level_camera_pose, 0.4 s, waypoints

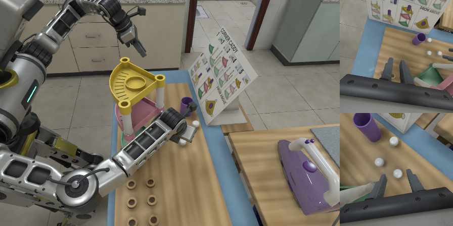R 74 642 507, 23 87 44, 89 0 -46, 51. L -91 470 795, 49 87 7, 15 0 -99, 18. Camera 726, 3 72 69, 100 -4 0
R518661377523587544589500454051 L477617449549587507515500401018

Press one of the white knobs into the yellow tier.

R519672379523587544589500454051
